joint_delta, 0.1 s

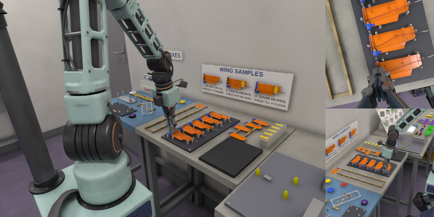R joints -44 7 -24 132 1 33 19, 382 122 32, 16 2 -99, 1 -100 -2, 0. Torso joints 206. Base. Camera -116 -423 423, 59 71 -38, 75 -66 -7

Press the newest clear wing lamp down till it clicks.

R495503499498487504514500 B500500500
